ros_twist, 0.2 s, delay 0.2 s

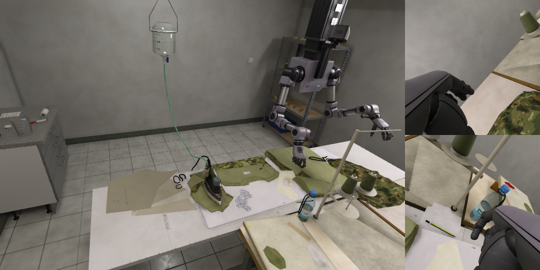R 510 -398 1007, -9 2 -100, 95 -29 -9, 31, tips 15 13 112, 23 75 110, 5 44 74, -11 40 66, -27 38 60. L 549 293 1151, 30 3 -95, -93 24 -28, 96, tips 15 12 123, 26 -105 124, 5 -106 125, -16 -106 122, -40 -102 103. Base. Camera 1387 -1507 1890, -80 34 -50, 36 93 7

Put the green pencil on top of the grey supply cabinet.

right_twist: {linear: {x: 0.029, y: 0.006, z: -0.003}, angular: {x: -0.02, y: 0.02, z: -0.03}}
right_gripper: {position: 0.011}
right_thumb: {thumb_x: 0.000, thumb_y: 0.028, thumb_z: 0.000}
right_index: {index_x: -0.003, index_y: -0.007, index_z: -0.001}
right_middle: {middle_x: 0.000, middle_y: 0.000, middle_z: 0.000}
right_ring: {ring_x: 0.000, ring_y: 0.000, ring_z: 0.000}
right_little: {little_x: 0.000, little_y: 0.000, little_z: 0.000}
left_twist: {linear: {x: 0.000, y: 0.000, z: 0.000}, angular: {x: 0.00, y: 0.00, z: 0.00}}
left_gripper: {position: 0.096}
left_thumb: {thumb_x: 0.000, thumb_y: 0.000, thumb_z: 0.000}
left_index: {index_x: 0.000, index_y: 0.000, index_z: 0.000}
left_middle: {middle_x: 0.000, middle_y: 0.000, middle_z: 0.000}
left_ring: {ring_x: 0.000, ring_y: 0.000, ring_z: 0.000}
left_little: {little_x: 0.000, little_y: 0.000, little_z: 0.000}
cmd_vel: {linear: {x: 0.000, y: 0.000}, angular: {z: 0.00}}
